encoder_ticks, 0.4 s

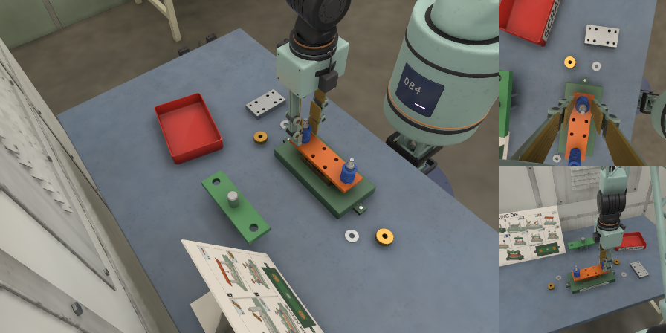R joints 7 34 143 2 3 -98, 499 -53 102, 0 0 -100, -100 1 0, 45. Torso joints 220. Base. Camera 929 376 790, -31 -50 -81, -81 59 -6
2123,2440,3673,2073,2078,931,45,220,0,0,2048

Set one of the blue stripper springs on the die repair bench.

2123,2440,3673,2071,2078,933,23,220,0,0,2048
